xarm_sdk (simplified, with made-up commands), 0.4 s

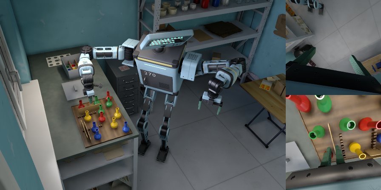R 466 -385 110, 0 0 -100, 69 72 0, 14. L 378 456 262, 0 0 -100, 0 100 0, 110. Base. Camera 1674 485 1376, -72 -27 -64, -38 93 3
right.set_servo_cartesian([466.3, -384.6, 109.6, 179.9, 0.2, 136.1])
right.set_gripper_position(110)
left.set_servo_cartesian([377.7, 455.9, 262.2, 180.0, 0.0, 180.0])
left.set_gripper_position(850)
base.move(0.0, 0.0, 0.0)

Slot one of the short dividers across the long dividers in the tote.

right.set_servo_cartesian([467.3, -383.9, 66.1, 180.1, 0.1, 136.3])
left.set_servo_cartesian([377.9, 455.8, 261.9, 180.0, 0.0, 180.0])
base.move(0.1, -0.1, 0.0)
